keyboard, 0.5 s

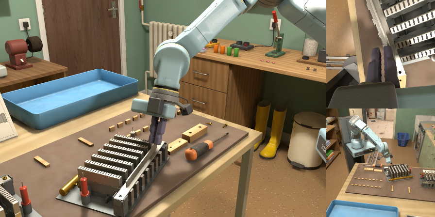R -13 370 675, -19 90 -40, -85 6 53, 5. Base. Camera 476, 0 40 92, 100 -1 0

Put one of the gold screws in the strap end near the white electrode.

> d52 f8 w64 k15 e41 l13 z2
